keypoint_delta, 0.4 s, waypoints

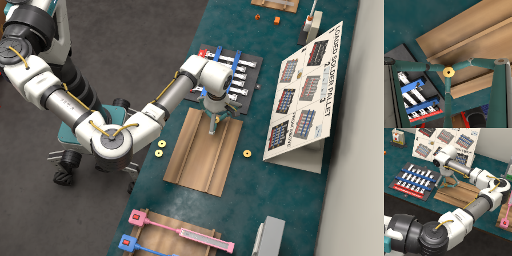R 37 1256 660, 0 100 -1, -96 0 -28, 19, tips 0 -15 166, 14 9 166, -14 8 166. Base. Camera 1253, -3 89 46, 100 4 0

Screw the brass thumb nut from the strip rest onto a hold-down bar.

R475459556481499506519499496t500507496i490494495m509495495 B500500500
